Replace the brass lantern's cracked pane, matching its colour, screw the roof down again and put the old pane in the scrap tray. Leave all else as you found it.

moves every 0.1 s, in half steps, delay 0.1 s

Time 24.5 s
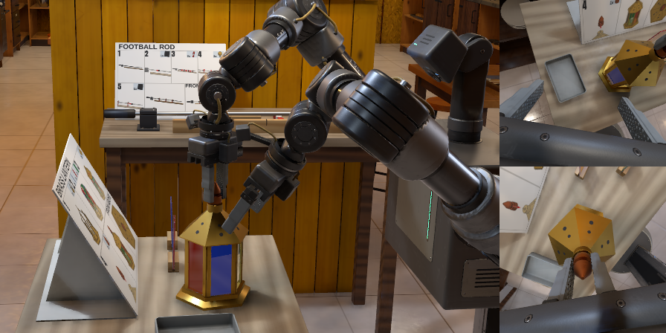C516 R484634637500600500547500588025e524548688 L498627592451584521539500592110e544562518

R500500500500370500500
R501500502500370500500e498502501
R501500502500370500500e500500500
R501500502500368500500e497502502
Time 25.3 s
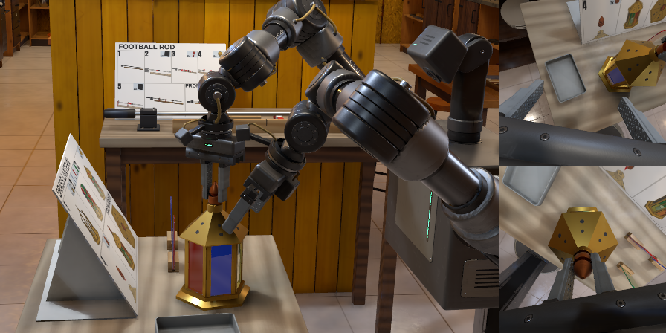C516 R484634637500600500405500531025e524548688 L497627592451584521539500592110e544562518

R499498503500370500500e500500500
R499498503500370500500e500500500
R499498503500370500500e498500501
R499498503500368500500
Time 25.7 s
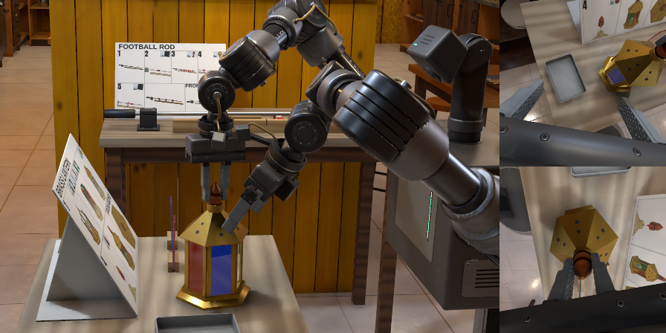C516 R484634637500600500415500448025e524548688 L498627592451584521539500592110e544562518

R499498503500376500514
R499498503500416500509
hold
hold
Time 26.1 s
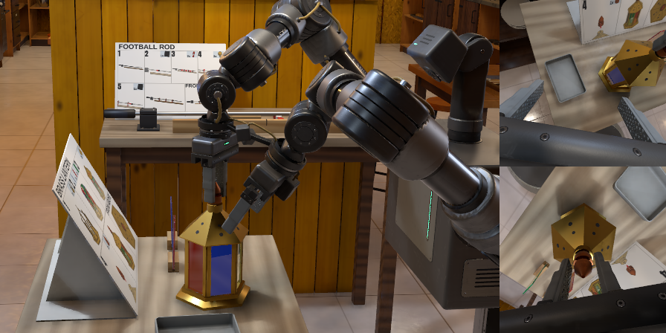C516 R484633638500600500458500409034e527546687 L498627592451584521539500592110e544562518

R500500500500508500500
R500500500500548500500
R500500500500594500500
R500500500500624500500
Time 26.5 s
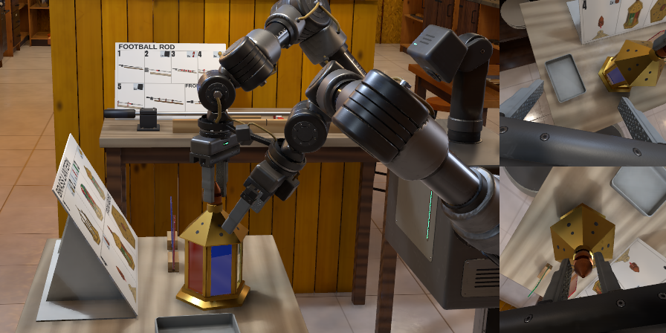C516 R484633638501600500434500425034e525547688 L498627592451584521539500592110e544562518

R499500498500630500500
R500500500500632500500
R500500500500630500500
R500500500501632502500
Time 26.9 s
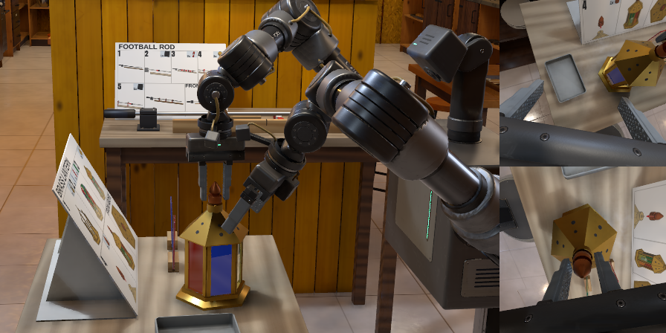C516 R484633638500600499400500502034e520551691 L498627592451584521539500592110e544562518

R500500500500630500500e484518505
R500502500500630500500
R500500500500630500500e492510503
R502500499500632500500e494504499
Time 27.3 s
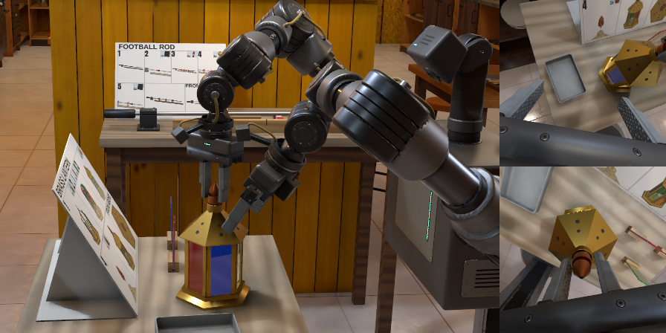C516 R484634638500600500437500578034e517555692 L498627592451584521539500592110e544562518

R500498500500632500500e503494498
R502500499500632500500
R500500500500632500500e503498498
R500502500500632500500
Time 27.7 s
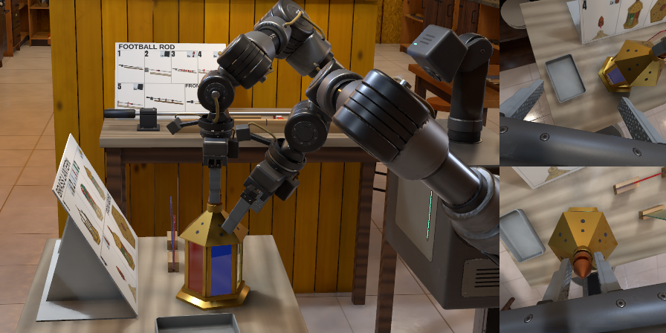C516 R484634637500600500520500598034e517555692 L498627592451584521539500592110e544562518

R501498502500630500500e505494497
R501498502500630500500
R501498502500630500500e503494498
R500502500500632500500e499502498
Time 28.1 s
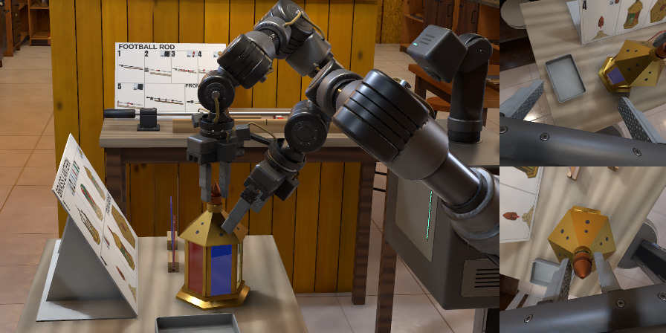C516 R484633638500600500587500549034e517555692 L498627592451584521539500592110e544562518

R500500500500632500500e505494497
R500500500500630500500e500502500
R500498500500630500500e503496498
R500500500500630500500e498502501
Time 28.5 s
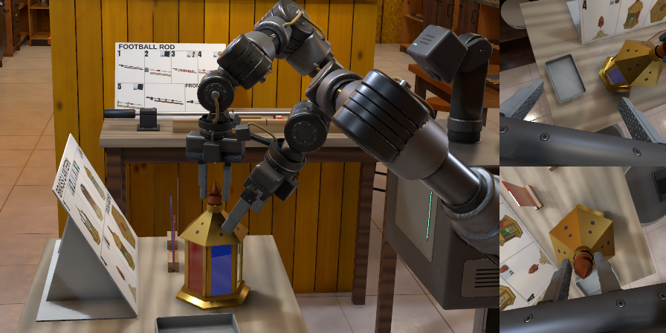C516 R484633638500600500593500464034e517555691 L498627592451584521539500592110e544562518

R500500500500622500466e503496501
R502502499500584500500
hold
R498500501500508500500
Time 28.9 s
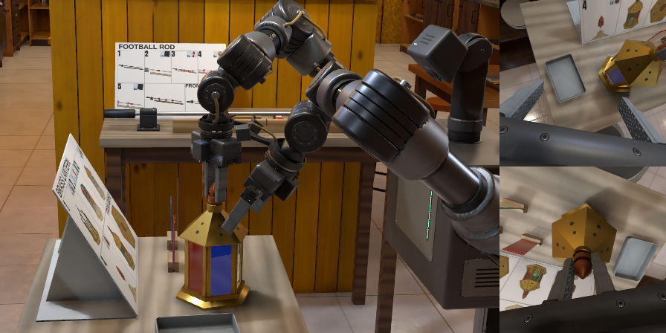C516 R484633637500600501558500418025e517554691 L498627592451584521539500592110e544562518

hold
hold
R498500501500452500500e511490498
R498500501500402500500
R498500501500372500500
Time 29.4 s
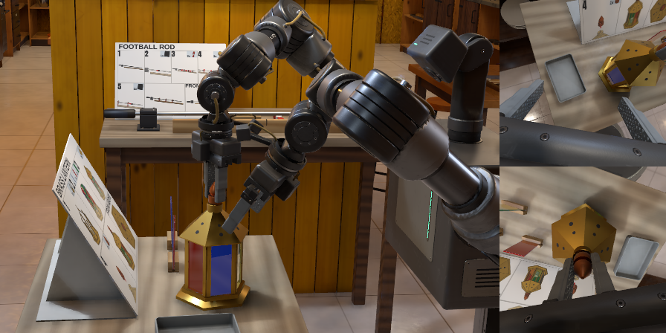C516 R484633637500600500571500430025e519553690 L498627592451584521539500592110e544562518

R498500501500368500500e522478493
R500500500500368500500
R500500500500368500500
R500500500500370500500
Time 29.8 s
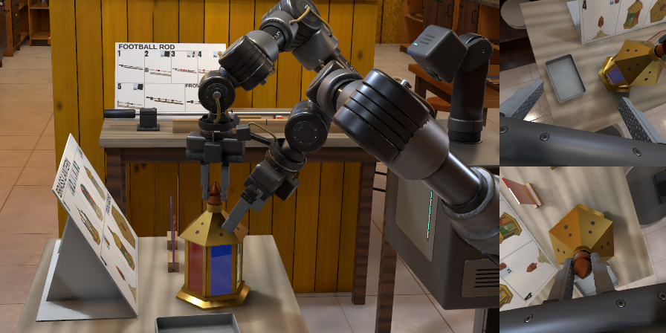C516 R484633637500600500600500510025e523549689 L498627592451584521539500592110e544562518

R500500500500370500500
R500500500500370500500e505496497
R500500500500368500500
R500498500500368500500e497502502
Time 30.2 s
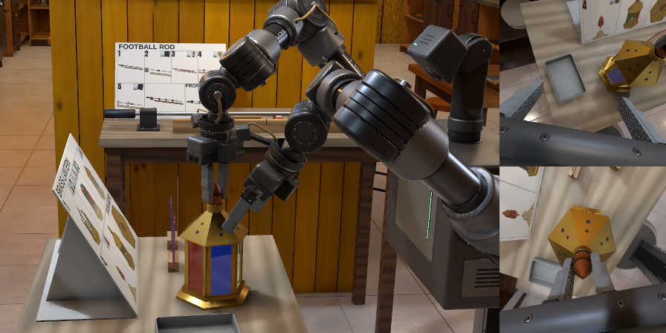C516 R484633637500600500557500582025e525547688 L498627592451584521539500592110e544562518

R500498500500368500500e497504502
R501498502500370500500
R501498502500370500500e500500500
R501498502500368500500
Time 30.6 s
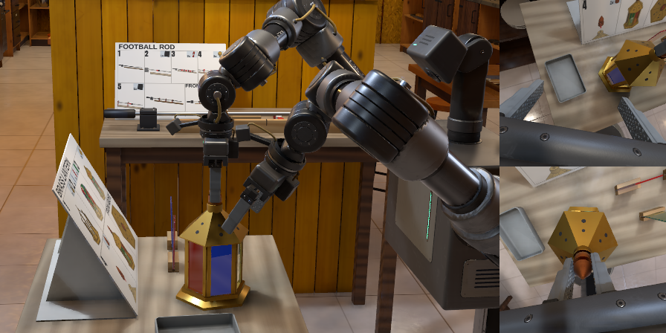C516 R484633637500600500474500596025e525547688 L497627592451584521539500592110e544562518

R501498502500368500500e496502500
R501498502500368500500e499502498
R501498502500370500500e497502499
R501498502500370500500e501500497
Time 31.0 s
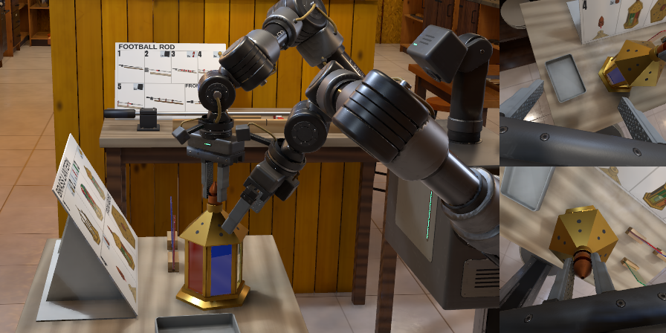C516 R484633637500600500409500542025e524548688 L497627592451584521539500592110e544562518

R501498502500370500500
R499498503500370500500e502498499
R499496503500368500500e502498499
R499494503500368500500e500500500
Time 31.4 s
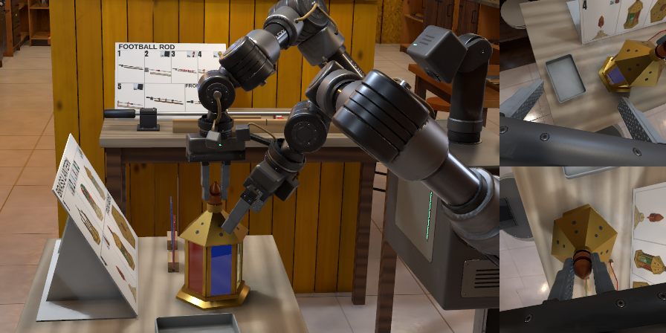C516 R484633637500600500409500458025e525547688 L498627592451584521539500592110e544562518

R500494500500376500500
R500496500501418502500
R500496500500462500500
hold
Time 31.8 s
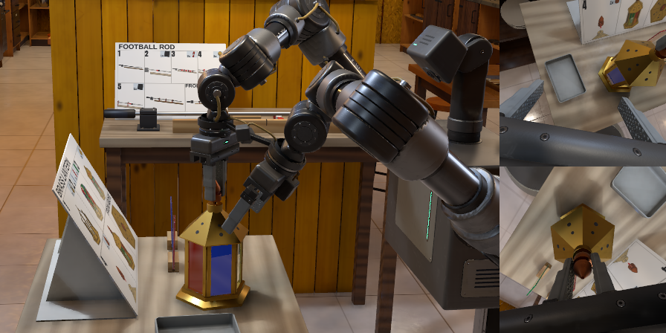C516 R484632637500600500457500410025e526546687 L498627592451584521539500592110e544562518

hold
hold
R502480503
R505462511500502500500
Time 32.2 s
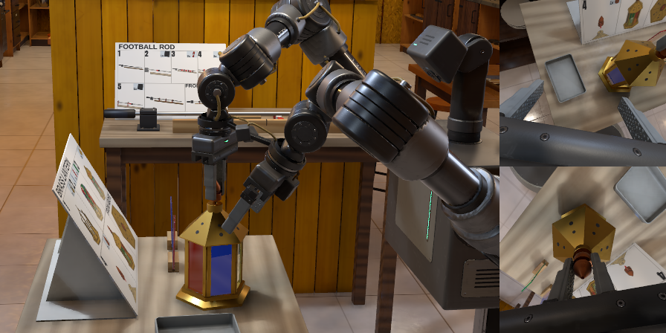C516 R484631638501600500458500409025e527546687 L497627592451584521539500592110e544562518

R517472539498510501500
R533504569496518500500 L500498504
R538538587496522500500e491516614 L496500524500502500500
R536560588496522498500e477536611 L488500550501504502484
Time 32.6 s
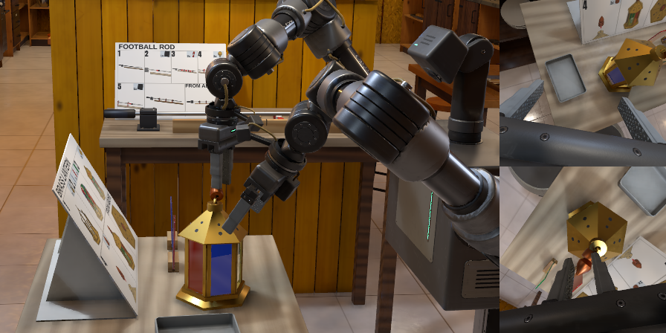C516 R489630648499600498450498414015e529544701 L498627593451584522540500592110e544562519

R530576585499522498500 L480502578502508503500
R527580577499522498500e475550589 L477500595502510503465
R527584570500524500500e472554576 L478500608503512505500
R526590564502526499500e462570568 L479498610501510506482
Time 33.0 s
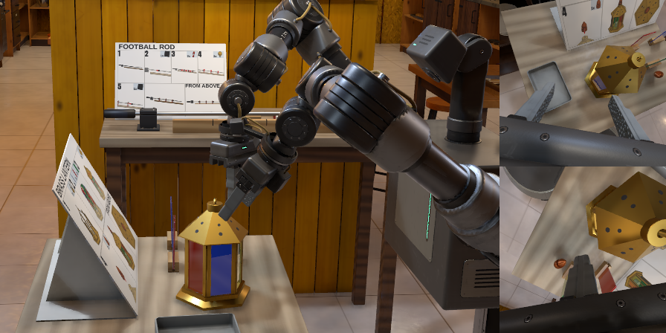C516 R495645663500600497437497422000e524554719 L493627610450583526545500589073e537561533

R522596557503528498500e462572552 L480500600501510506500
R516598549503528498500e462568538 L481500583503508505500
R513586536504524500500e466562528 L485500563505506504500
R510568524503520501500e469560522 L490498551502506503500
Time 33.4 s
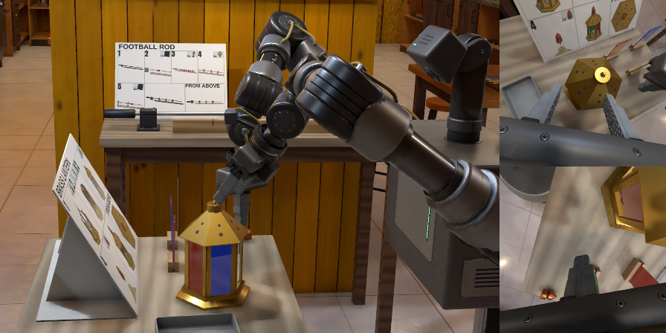C516 R498664673500600499424499435000e517567727 L490627627449581529550500587062e532562547

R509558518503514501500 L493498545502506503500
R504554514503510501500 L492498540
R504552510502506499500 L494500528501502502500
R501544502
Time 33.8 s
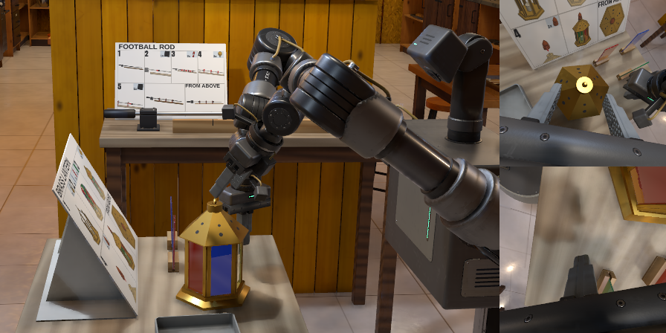C516 R499675676500600500419500441000e512576729 L488627635449580531552500585062e531562553

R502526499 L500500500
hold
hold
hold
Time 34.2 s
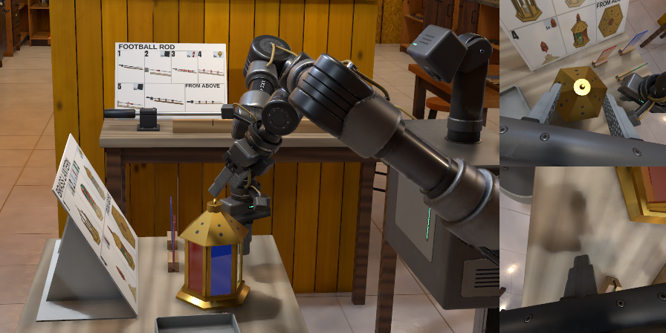C516 R499678676500600500419500441000e510578728 L488627635449580531553500585062e531562553

hold
R499490506501514502500
R500480512502528503500
R502472518502540503500
R501474521501544502514
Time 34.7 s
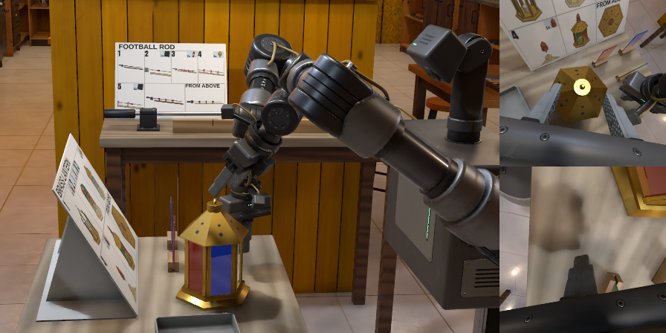C516 R499676677499600501413500451000e512577730 L488627635449580531553500585062e531562553

R499480522500542500507
R498488520501538497512
R497492525500542496500e517496523
R497492533500552496518
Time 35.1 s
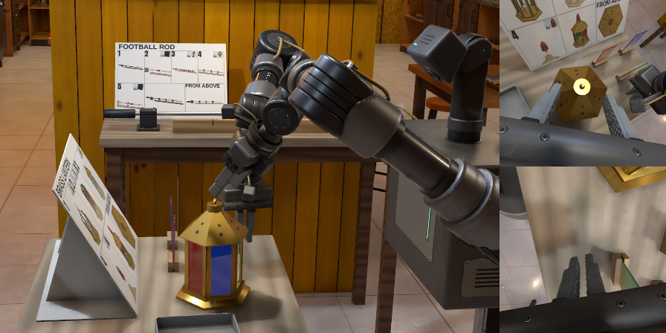C516 R499672681500600501403500476005e515576734 L488627635449580531553500585062e531562553

R495494541498558497500
R496496543497560495510
R494498544497562495500
R493500542499562494510
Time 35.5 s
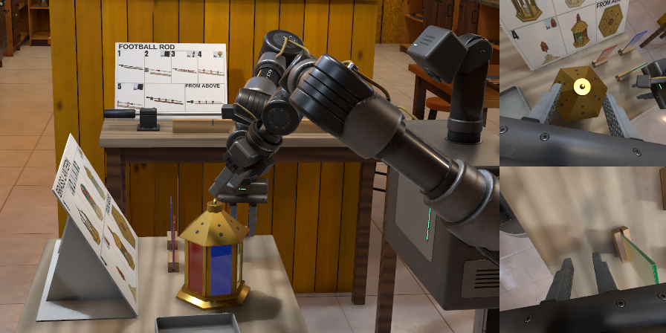C516 R498671689503600499401503514032e520578743 L488627635449580531553500585062e531562553

R491500543501562494500e519508531
R491502543503562493506
R490504549505560492500
R490506551508560490500
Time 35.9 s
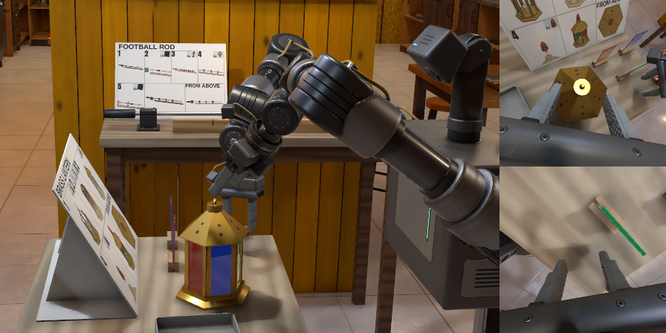C516 R497671697507600497416507554048e523580749 L488627635449580531553500585062e531562553

R492506559513558487500
R495504567519554481500
R500502575527548476500
R503500576531540474500e475490464
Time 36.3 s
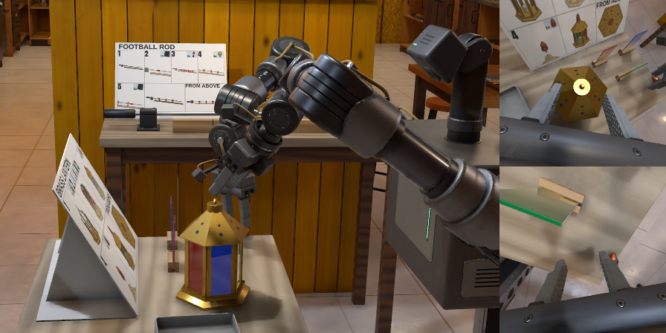C516 R495672709517599502443508582048e523582749 L488627635449580531553500585062e531562553

R504498563527530476500
R502498546520520483500e481484465
R503498524513510490500e486492478
Re493496488
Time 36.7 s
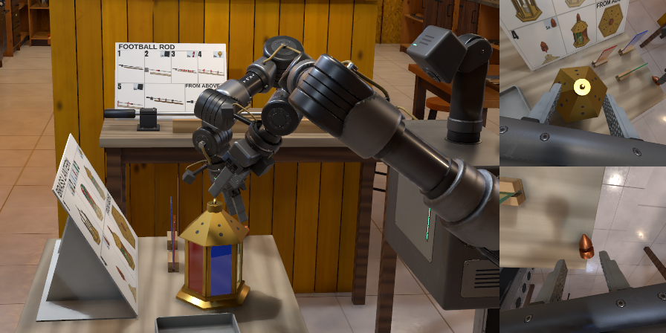C516 R496672721532594513460501592048e519580743 L488627635449580531553500585062e531562553

hold
hold
R503520501500504500492
R506540501500508500500
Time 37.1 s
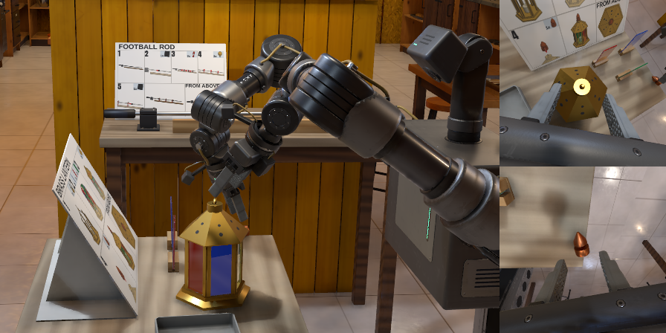C516 R496672721533593514461500592048e518580743 L488627635449580531553500585062e531562553

R509552504
R509546504
R508536502
R507526500
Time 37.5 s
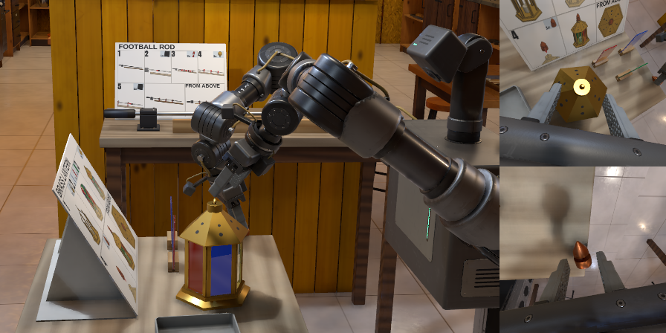C516 R498681722534593513464500593040e517586745 L488627635449580531553500585062e531562553

hold
hold
R500500500
R500500500500500500460
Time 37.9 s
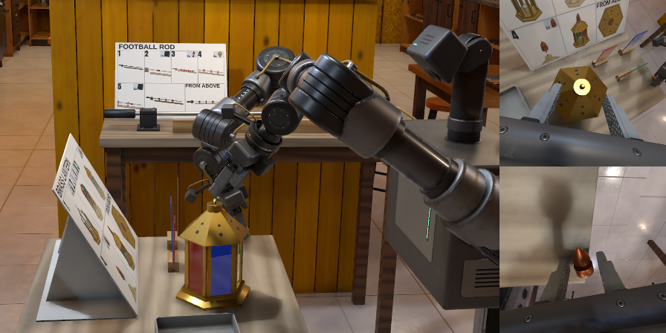C516 R498684722534593513464500593040e517587745 L488627635449580531553500585062e531562553

hold
hold
hold
hold
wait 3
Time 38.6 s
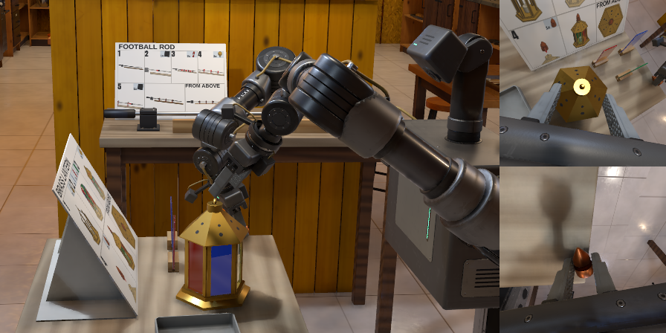C516 R498684722534593513464500593026e517587745 L488627635449580531553500585062e531562553

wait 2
R500486500
R497472499e507478496
R492454495
R489446493
R489450493
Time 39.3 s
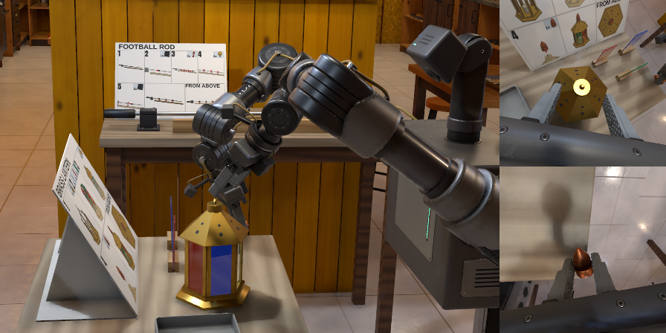C516 R497678722534593513464500593026e518583744 L488627635449580531553500585062e531562553

R491466496
R494482499
hold
hold
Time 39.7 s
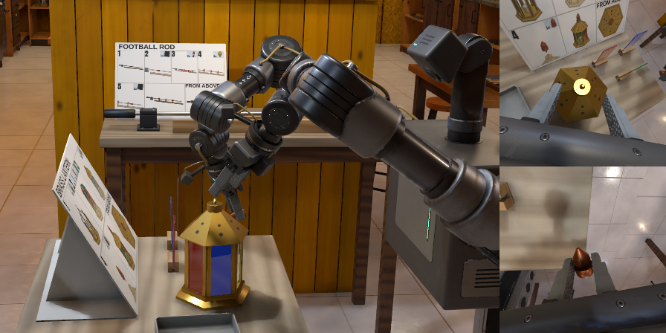C516 R496672721534593513464500593026e518580743 L488627635449580531553500585062e531562553

hold
R495504489488496507500
R492510479475492513500
R489516467459486521500
R488518462451482523500
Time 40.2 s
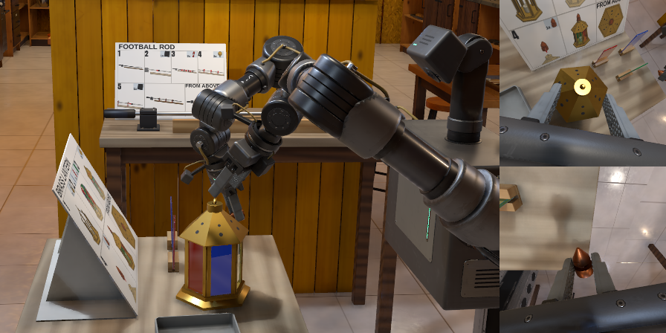C516 R495674718528596505460507592026e523583749 L488627635449580531553500585062e531562553

R487514461445476525500e558560586
R486510466444474523500e558572582
R489506474446470519500e553574570
R490502480448468518500e544576555
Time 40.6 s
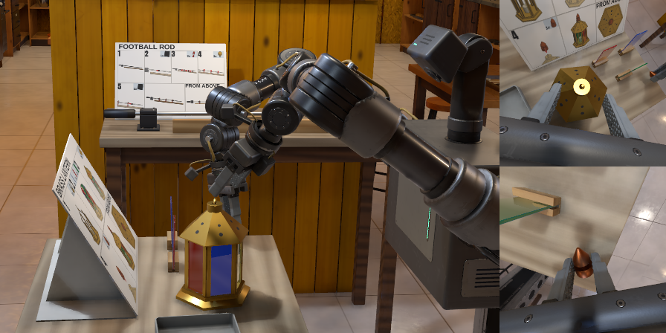C516 R492676711515595474444530577026e533595764 L488627635449580531553500585062e531562553

R493498485448464518500
R496496490450464517500
R499496494450462517500
R499496494450462517500
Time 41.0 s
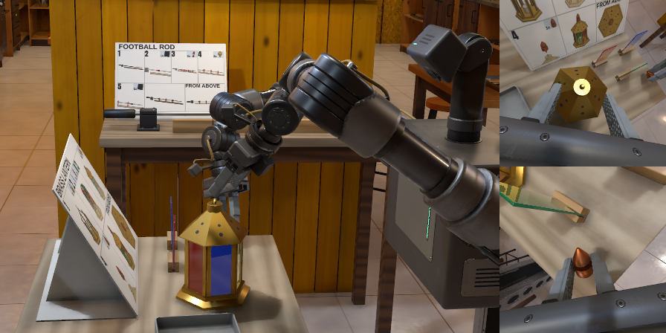C516 R491676709514583446424544548026e539605771 L488627635449580531553500585062e531562553

R502496496450464517500
R503496498450464517500
R507494500449466520500
R510494501450470522500
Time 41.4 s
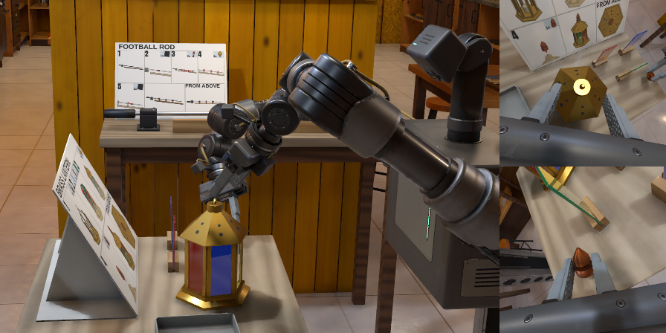C516 R491675708521563426411544512026e539609771 L488627635449580531553500585062e531562553

R515494505454476524500
R517494508460482523500
R518492510464488522500
R521490511467494523500
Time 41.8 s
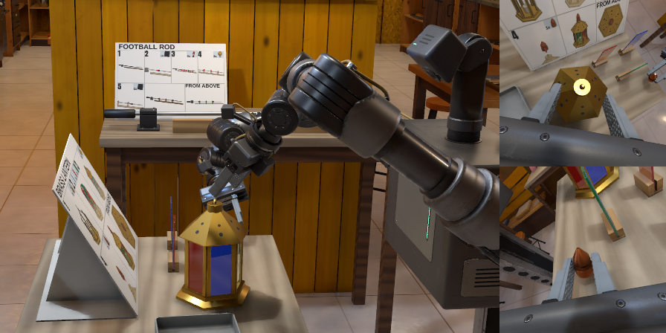C516 R494674709526543414405530487026e541613773 L488627635449580531553500585062e531562553

R529488513464502529500
R536490513460508534500
R533510503469508529500
R522534491479506520500
